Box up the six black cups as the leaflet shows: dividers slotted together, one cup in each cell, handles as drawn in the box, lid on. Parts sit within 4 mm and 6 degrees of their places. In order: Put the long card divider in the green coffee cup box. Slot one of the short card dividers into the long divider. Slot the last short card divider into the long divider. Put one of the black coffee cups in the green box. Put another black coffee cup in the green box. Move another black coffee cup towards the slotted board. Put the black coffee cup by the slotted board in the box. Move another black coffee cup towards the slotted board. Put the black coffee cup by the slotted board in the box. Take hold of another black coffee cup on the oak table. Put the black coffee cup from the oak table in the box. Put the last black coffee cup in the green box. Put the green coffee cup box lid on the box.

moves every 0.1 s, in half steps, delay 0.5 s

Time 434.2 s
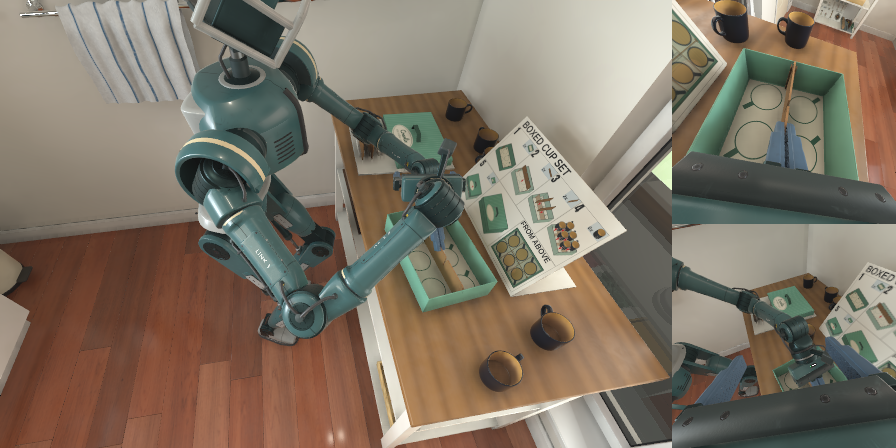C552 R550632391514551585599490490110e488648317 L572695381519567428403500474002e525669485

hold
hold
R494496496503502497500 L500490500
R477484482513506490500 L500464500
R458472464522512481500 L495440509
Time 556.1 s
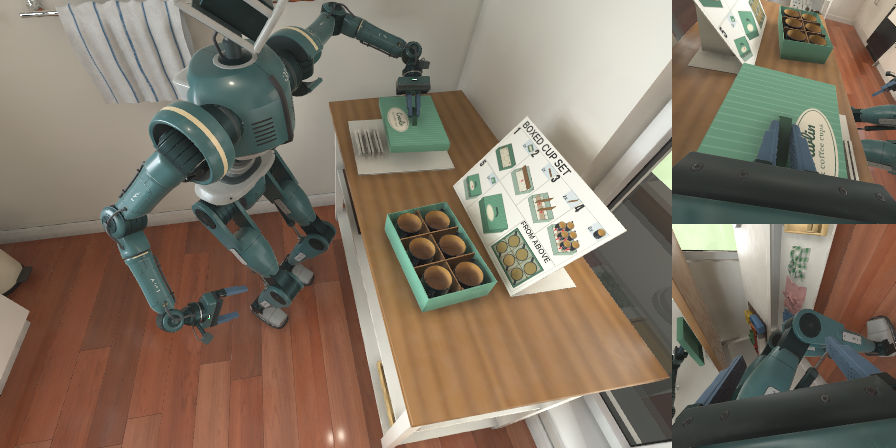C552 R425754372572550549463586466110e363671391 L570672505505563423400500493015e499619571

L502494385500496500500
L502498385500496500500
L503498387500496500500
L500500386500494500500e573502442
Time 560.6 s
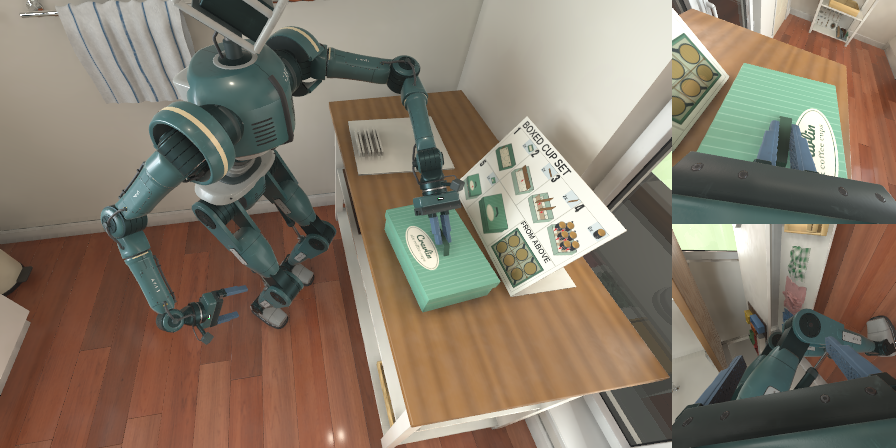C552 R425754372572550549463586466110e363671391 L573684380520564426404498473015e550627492

hold
L500506500500500500519
L500496500
L500472500e502478505
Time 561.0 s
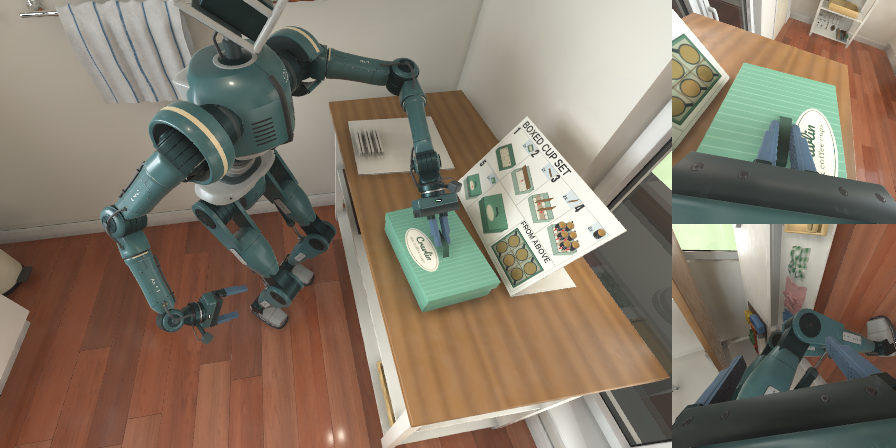C552 R425754372572550549463586466110e363671391 L573685380521563425404500473015e550629492

L499444503498500501512e505462507
L490428517500500500500
L478424534500500500510
L466428552500500500500
L457440562500500500509
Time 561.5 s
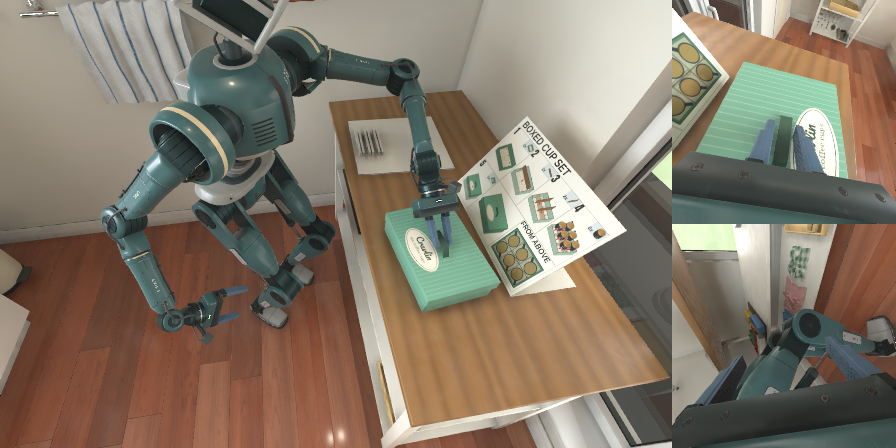C552 R425754372572550549463586466110e363671391 L573683380521563425404500473034e550628492

L456450565
L459458560500502500503e490472561
L468468547e490478548
L478478534e492486536
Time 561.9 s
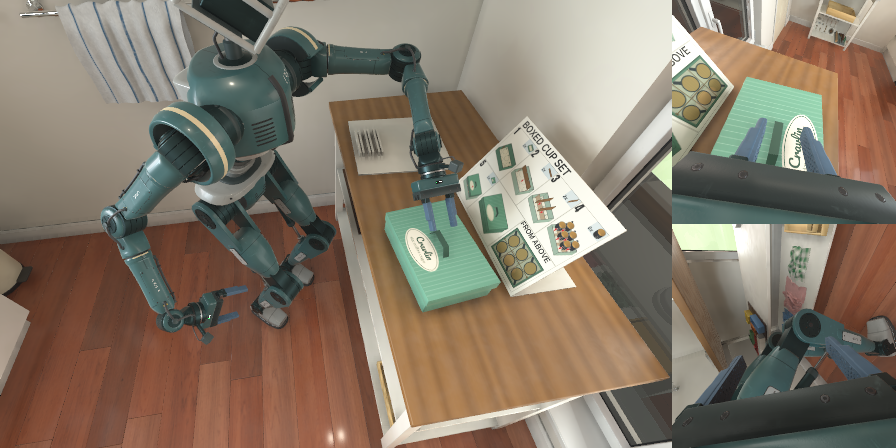C552 R425754372572550549463586466110e362671391 L569668386521562425404500473048e551620501

L488490518
hold
hold
hold
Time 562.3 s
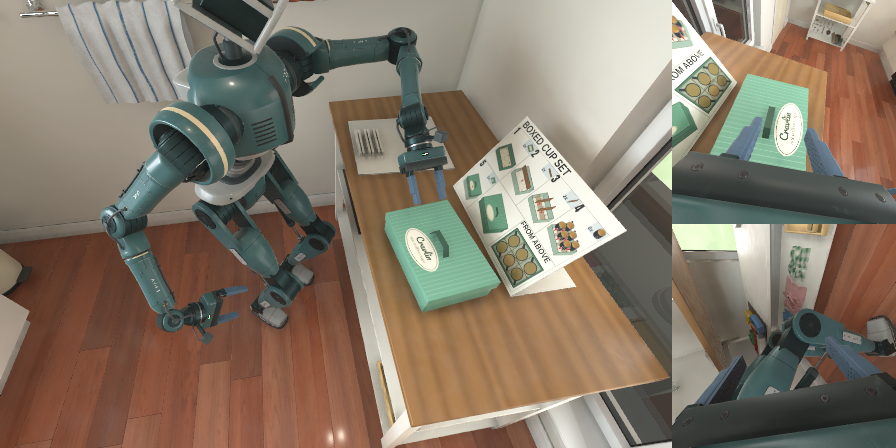C552 R425754372572550549463586466110e363671391 L561659398521562424404500473059e549615514

hold
hold
hold
hold
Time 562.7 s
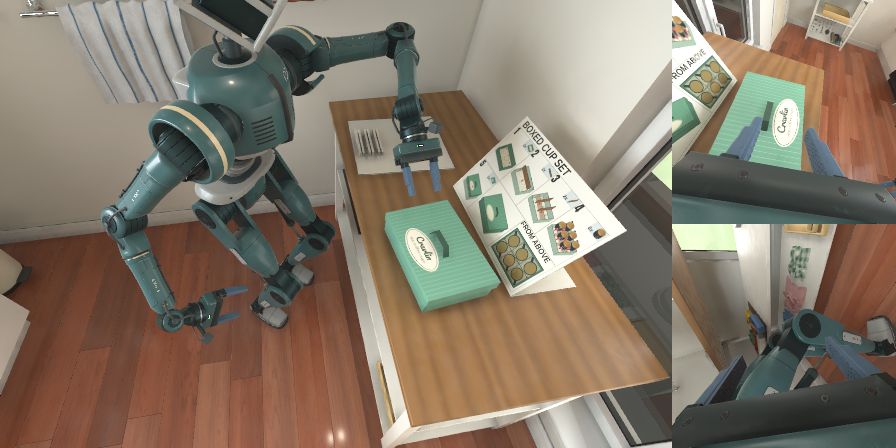C552 R425754372572550549463586466110e363671391 L559657401521562424404500474059e548614517

hold
hold
hold
hold
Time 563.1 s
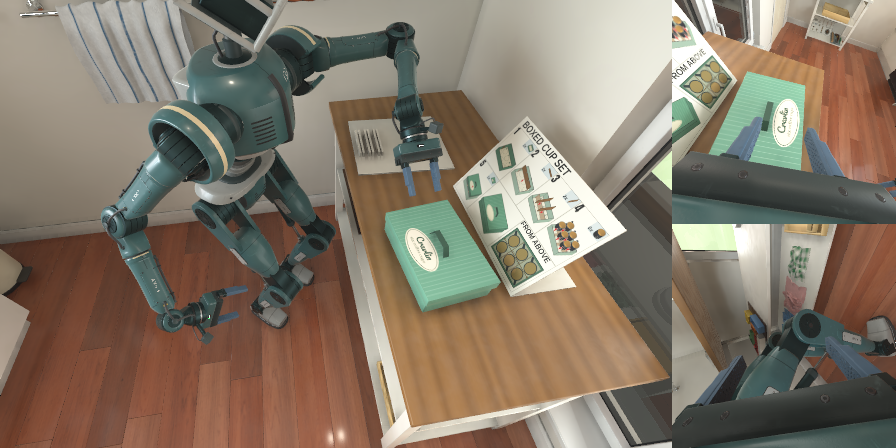C552 R425754372572550549463586466110e363671391 L559657401521562424404500474059e548614517

hold
hold
hold
hold
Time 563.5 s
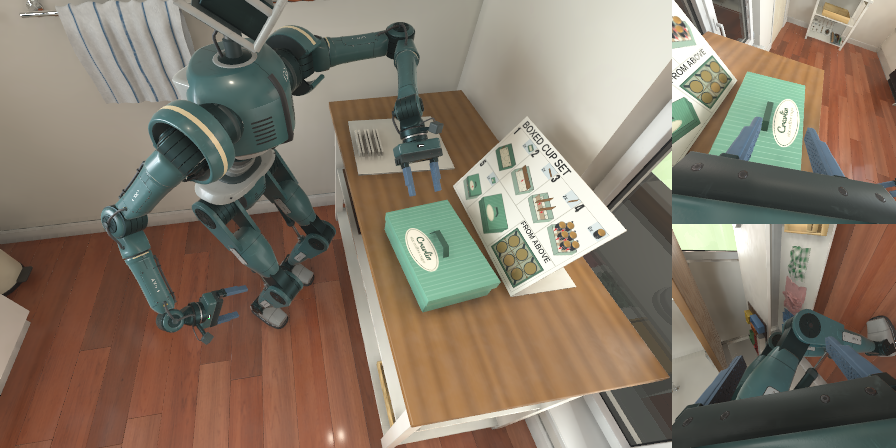C552 R425754372572550549463586466110e363671391 L559657401521562424404500474059e548614517

done
